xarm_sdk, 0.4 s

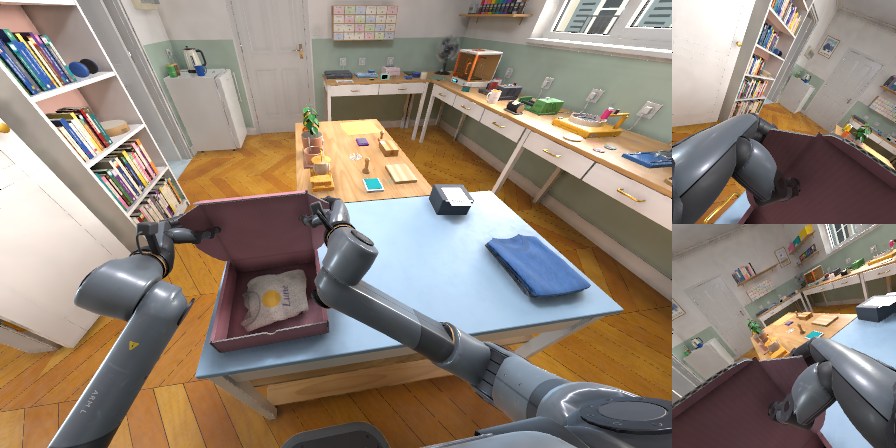R 564 -16 220, 63 65 -43, 71 -70 -1, 38, tips 17 20 123, 26 75 125, 6 74 125, -15 73 121. L 559 233 213, 67 -61 -43, -66 -75 3, 38, tips 17 -19 123, 26 -74 125, 6 -74 125, -15 -74 121. Base. Head -9 43. Camera 132 -12 580, 72 -11 -68, -15 -99 0
right.set_servo_cartesian([564.3, -15.9, 220.3, -178.0, -64.8, 43.6])
right.set_gripper_position(335)
right.move_thumb(16.8, 19.9, 123.3)
right.move_index(26.1, 74.9, 124.7)
right.move_middle(5.6, 73.5, 124.6)
right.move_ring(-15.0, 73.4, 120.7)
left.set_servo_cartesian([558.6, 233.1, 213.1, 176.0, -64.6, -38.0])
left.set_gripper_position(337)
left.move_thumb(17.2, -19.5, 123.2)
left.move_index(26.0, -74.4, 124.5)
left.move_middle(5.6, -73.6, 124.7)
left.move_ring(-15.0, -74.0, 120.6)
base.move(0.0, 0.0, 0.0)
head.move(-8.6, 43.0)

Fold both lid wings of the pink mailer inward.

right.set_servo_cartesian([573.6, -34.7, 222.6, -177.9, -64.7, 46.4])
right.set_gripper_position(334)
right.move_thumb(16.9, 19.7, 123.4)
right.move_index(26.1, 74.5, 124.9)
right.move_middle(5.6, 73.6, 124.5)
right.move_ring(-14.6, 73.0, 120.4)
left.set_servo_cartesian([567.1, 251.9, 216.5, 176.1, -64.5, -41.1])
left.move_thumb(17.3, -19.2, 123.3)
left.move_index(26.1, -73.8, 125.1)
left.move_middle(5.6, -73.7, 124.7)
left.move_ring(-14.6, -73.5, 120.7)
head.move(-8.7, 43.0)
